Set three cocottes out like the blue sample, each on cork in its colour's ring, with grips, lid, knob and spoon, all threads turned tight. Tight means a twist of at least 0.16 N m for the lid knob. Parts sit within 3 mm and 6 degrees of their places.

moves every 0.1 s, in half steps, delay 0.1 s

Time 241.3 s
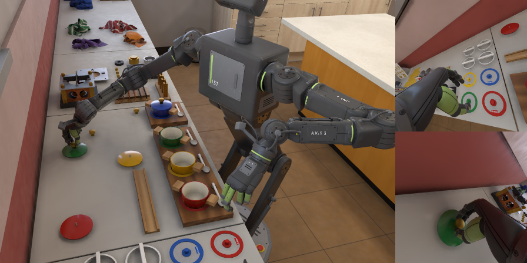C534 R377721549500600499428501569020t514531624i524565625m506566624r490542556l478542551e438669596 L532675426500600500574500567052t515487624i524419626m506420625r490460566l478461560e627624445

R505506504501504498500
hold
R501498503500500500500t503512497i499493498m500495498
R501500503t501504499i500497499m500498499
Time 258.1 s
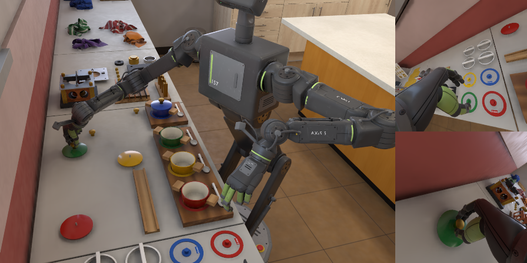C534 R377721550500600500430500572019t514530624i524563625m507565625r490543556l478542551e439671595 L532675427500600500574500567052t515487624i524419626m506420625r490460566l478461560e627624445

R502500501t503514496i498493498m499492497
R504502502t501504499i499498499m500498499
R504502502501500498500t500499500i500501500m500501500
R505502502501494498500t500497500i500503500m501503500
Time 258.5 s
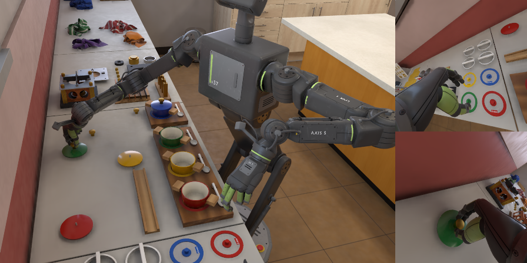C534 R377721550500600500430500572022t514528624i524565625m506566625r490543556l478542551e439671595 L532675427500600500574500567052t515487624i524419626m506420625r490460566l478461560e627624445

R504502502501460498500t500495500i500506500m500505500
R501500503499422497500t500494500i500507500m500506500r500499502l500500503
R501498503498406499500t501496500i500505500r500498506l500499504
R503496503498402499500i499501500m500501500r500499504l501498506e503458591
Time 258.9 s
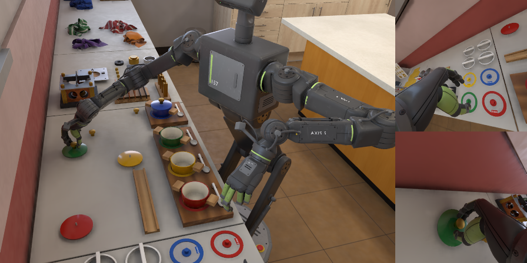C534 R377722550501600501405501531034t514523624i524572626m507572625r490542558l478541553e440668608 L532675427500600500574500567052t515487624i524419626m506420625r490460566l478461560e627624445

R503496503498402499500r500499506l501499503
R501496503498402499500r500499505l500500502
R500498500498410499500r500498503l500500502
R499496502497418501500r500500502e492452534
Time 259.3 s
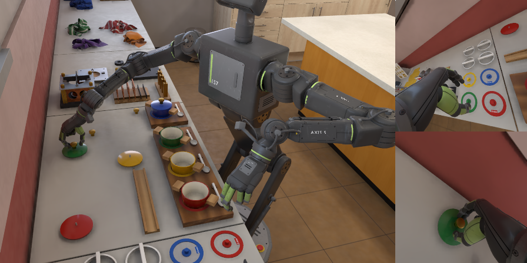C534 R378722550501600502408502461034t515522624i523572626m507572625r490540565l478540557e440658622 L532675427500600500574500567052t515487624i524419626m506420625r490460566l478461560e627624445

R499494502496424500500
R498494504498432499500
R499494502498436499500l501499501
R499496502498436499500
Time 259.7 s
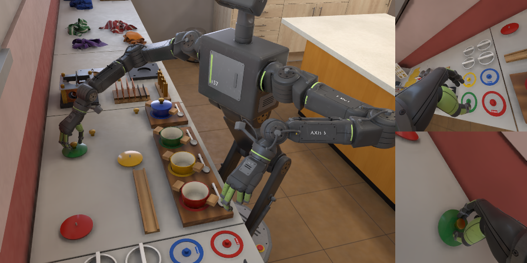C534 R378722550500600502436501423034t515522624i523572626m507572625r490540566l478540559e439652624 L532675427500600500574500567052t515487624i524419626m506420625r490460566l478461560e627624445

R499496502497436501500
R500496500497434501500
R503496499500428500500
R503496499500416500500
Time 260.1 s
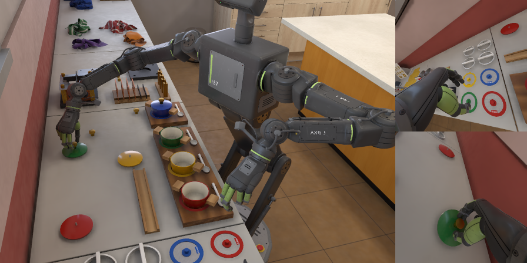C534 R377721550500600501479501402034t515522624i523572626m507572625r490540566l479539559e437654620 L532675427500600500574500567052t515487624i524419626m506420625r490460566l478461560e627624445

R503494499497420501500
R503496499497444501500
R502496501500470500500
R503496503502488501500
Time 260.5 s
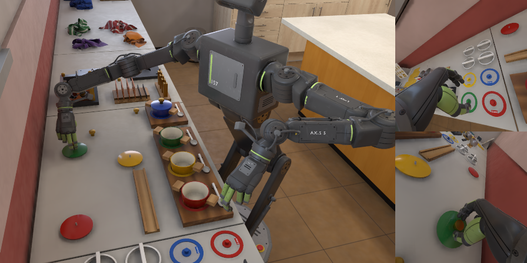C534 R377721549499600499528499404034t515522624i523572626m507572625r490540566l479539559e433657605 L532675427500600500574500567052t515487624i524419626m506420625r490460566l478461560e627624445

hold
hold
hold
R500500500t500509500i500490500m500490500
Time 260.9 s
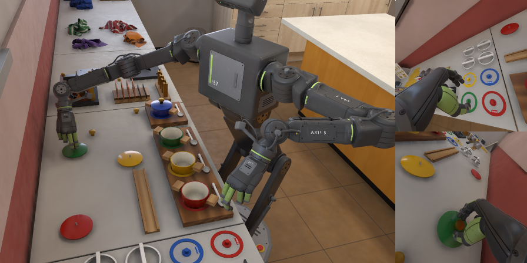C534 R378721550499600500531500405034t515522624i523572626m507572625r490540566l479539559e432657603 L532675427500600500574500567052t515487624i524419626m506420625r490460566l478461560e627624445

R496498500t500503500i500498500m500498500
R496496500i500497500m500497500
Rt500501499i500497499m500498499
R501500503t501510498i500493499m499493498r500500499l500500499
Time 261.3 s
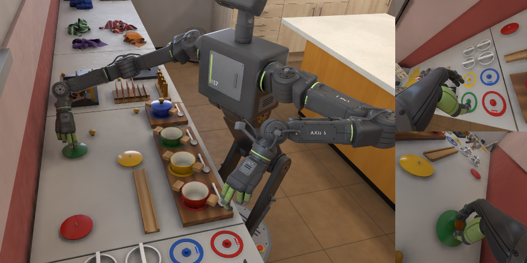C534 R377721550499600500531500405025t515526624i524566626m507566625r490540566l479539559e432656602 L532675427500600500574500567052t515487624i524419626m506420625r490460566l478461560e627624445

R501502503t501517496i499490498m499491497r500500497l500500497
R501502503500506500500t501513497i499492498m500494498l501500497
R501504503500520500500t501514496i499491497m500494498r500500497
R501506503500542500500t501516496i498490497m500493498r500500497l501501498
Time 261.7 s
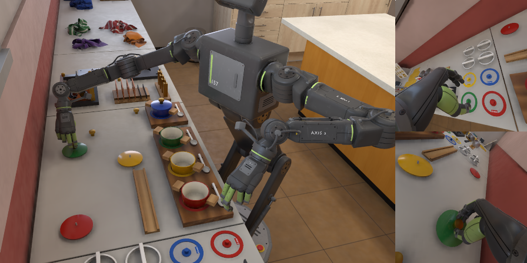C534 R377721550499600500524500403020t515529624i524564625m506564625r490540563l479539556e433657604 L532675427500600500574500567052t515487624i524419626m506420625r490460566l478461560e627624445

R501506503502568501500t502518495i498490497m500492497l500500498
R503506503502586501500r500500497l500500498
R503506503500592500500l500500498
R502506505501588503500t503518494m499493497r500501497l500501498
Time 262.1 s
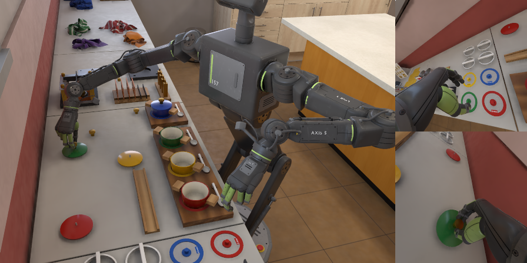C534 R377721550499600501467501406020t514529624i524564625m507563625r490540560l479540554e438655620 L532675427500600500574500567052t515487624i524419626m506420625r490460566l478461560e627624445

R502508505506580507500
R505508504506580507500
R504506502498596499500t503517495r500501498l500501499
R503506499493606497500
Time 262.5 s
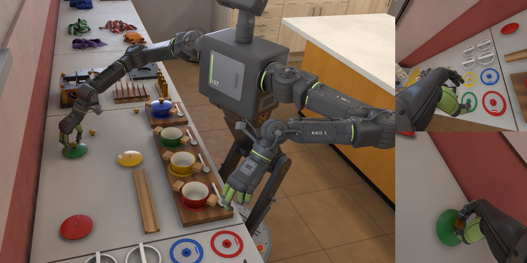C534 R377721550498600504424501436019t514530623i524565625m506564625r490541558l478540552e439653624 L532675427500600500574500567052t515487624i524419626m506420625r490460566l478461560e627624445

R503506499496604498500
R503506499500596500500t504517495r499501499l500501499
R503506499502594501500
R503506499502594501500
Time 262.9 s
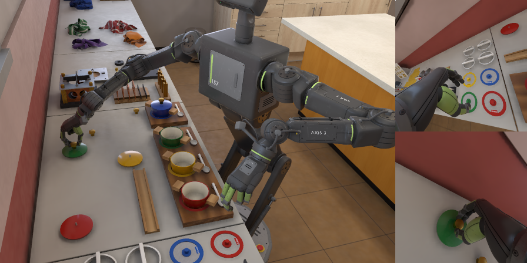C534 R377721550501600500401501514019t514529624i524564625m506564624r490542556l478542551e440665613 L532675427500600500574500567052t515487624i524419626m506420625r490460566l478461560e627624445

R503504499502592501500
R503504499502592501500
R503504499502568501500
R504504500501532498500t505517495r500501500
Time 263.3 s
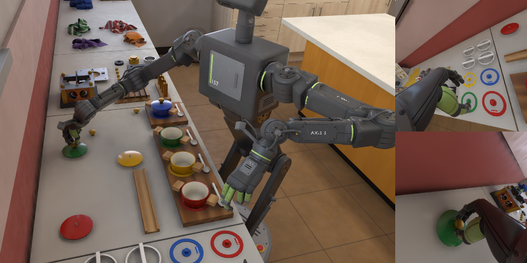C534 R377721550500600500428500569019t513530624i524564625m506564624r489542556l478542551e439671595 L532675427500600500574500567052t515487624i524419626m506420625r490460566l478461560e627624445

hold
hold
R502500501499500502500t503512497i499492498m500495498
Rt501504499i500498499m500498499
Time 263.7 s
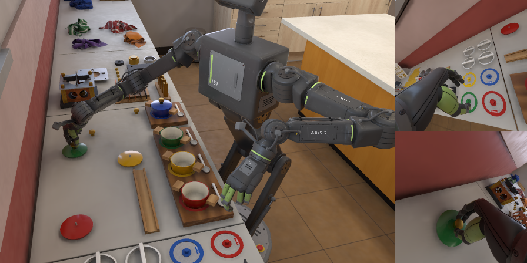C534 R377721550501600500430501572020t514529624i524565625m506564625r490543556l478542551e439671594 L532675427500600500574500567052t515487624i524419626m506420625r490460566l478461560e627624445

R503502499t500499500i500501500m500501500
R503502499500494500500t500497500i500503500m500503500
R502500501500458500500t500495500i500505500m500505500r500499500
R501500503500422500500t500494500i499505500m500506500r500500503l500500503
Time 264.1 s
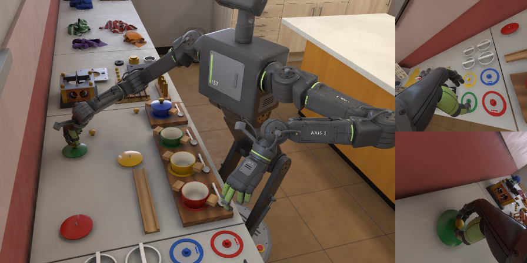C534 R377722549500600500421500562027t514526624i524568625m506568625r490543556l478542551e440671598 L532676426500600500574500567052t515487624i524419626m506420625r490460566l478461560e627624445

R502498505500406500500t500496500m500505500r500498506l500499504
R503496503498404499500m500502501r500499504l501497506
R501496503498402499500t501500501r500498505l501499503e501450581
R499496502498404499500r500499505
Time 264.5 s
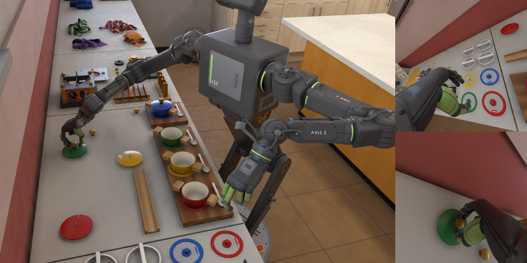C534 R378722550500600501400500495035t514522624i523572625m506572625r490541562l478540556e441663617 L532675427500600500574500567052t515487624i524419626m506420625r490460566l478461560e627624445

R499496502496410498500r500499503l500500502
R499496502496416498500r500500502e492450534
R499496502497424501500
R498494504497432501500r500500501l501500501
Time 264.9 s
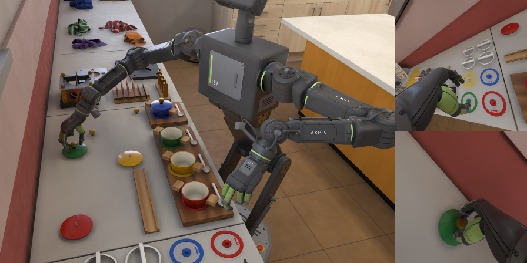C534 R378722549500600501423501436034t515523625i523572625m506572626r490540565l478540558e439654625 L532675427500600500574500567052t515487624i524419626m506420625r490460566l478461560e627624445

R499496502498438499500
R499494502498438499500l501499501
R500496500498434499500
R500496500497432501500
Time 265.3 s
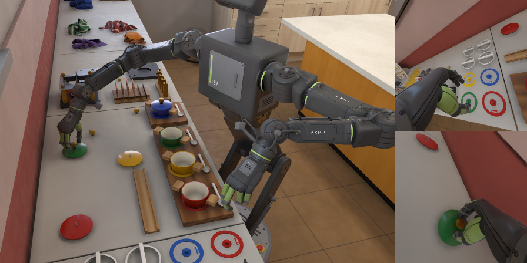C534 R377721550501600501461501408034t515523625i523572625m506572626r490540566l479539559e438654622 L532675427500600500574500567052t515487624i524419626m506420625r490460566l478461560e627624445

R501496498497428501500
R502496501500416500500
R503496499499418502500
R503494497497444501500
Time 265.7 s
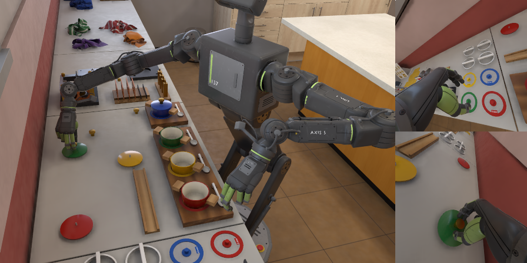C534 R377721550500600500511500401034t515523625i523572625m506572626r490540566l479539559e435657612 L532675427500600500574500567052t515487624i524419626m506420625r490460566l478461560e627624445

R504496502500472500500
R503496503502490501500
R501498503
hold
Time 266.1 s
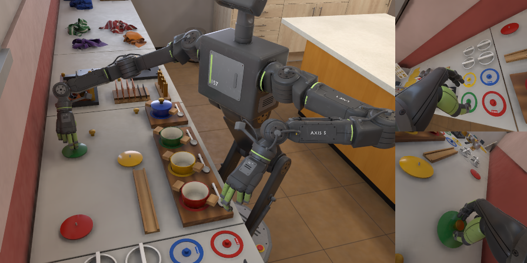C534 R378721549500600500530500405034t515523625i523572625m506572626r490540566l479539559e432657603 L532675427500600500574500567052t515487624i524419626m506420625r490460566l478461560e627624445

R502498501500500500500
R500498500t500511500i500489500m501489500
R497496501t500505499i500498500m500497499
R496496500t500503500i500497500m500497500
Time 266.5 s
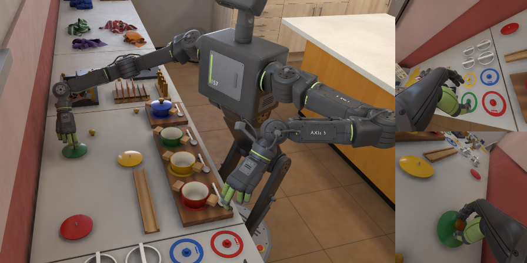C534 R377721549500600500530500405024t515527625i524566626m506566626r490540566l479539559e432657602 L532675427500600500574500567052t515487624i524419626m506420625r490460566l478461560e627624445

Rt500503499i500498499m500497499
R500500500t501511497i500493498m500493498r500500498l500500499
R502504501t501516496i499491498m500492497r500500497l500500497
R502506501500506500500r500500497l501500497
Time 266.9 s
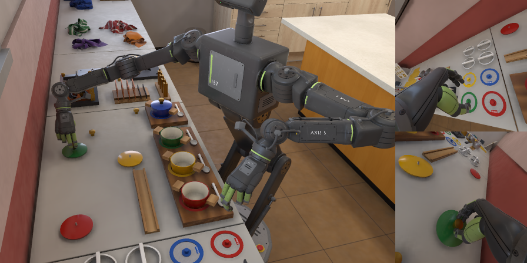C534 R377721549500600500530500405021t516529624i524565625m506564625r490540565l479539559e432657601 L532675427500600500574500567052t515487624i524419626m506420625r490460566l478461560e627624445

R502506501500522500500t501516495i499491498m500493498r500500497
R501506503502544501500t501519494m499493497r500500497l501501498
R503508503502568501500t502520493i498490497m499492497r500500497l500500498
R503506503500586500500r500500497l500500498
